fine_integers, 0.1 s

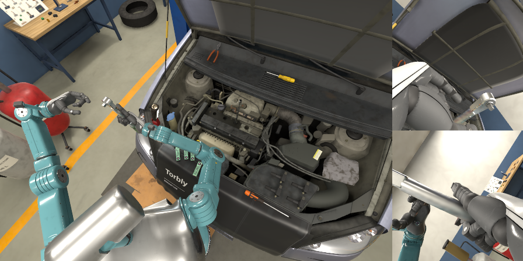R 497 -18 1348, 1 97 26, 100 -2 3, 0, tips 66 96 79, 22 41 59, 5 43 52. L 533 39 1459, -73 -68 -1, -68 73 0, 25, tips 15 -19 124, 15 -74 125, 6 -43 74. Base. Camera -33 -241 2006, 46 -13 -88, -38 -92 -7
49718,-1829,134844,-10111,-10299,-13584,0,6551,9564,7910,2191,4139,5896,502,4273,5213,53310,3852,145940,5858,-14964,5852,2480,1544,-1909,12406,1501,-7433,12507,610,-4345,7389,0,0,0

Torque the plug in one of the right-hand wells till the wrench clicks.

50781,-6983,133773,-12774,-9984,-15045,0,6396,9545,7960,2234,4378,5626,527,4675,5205,53241,3871,145971,5868,-14965,5872,2508,1527,-1852,12411,1507,-7371,12503,575,-4376,7333,1,1,-1
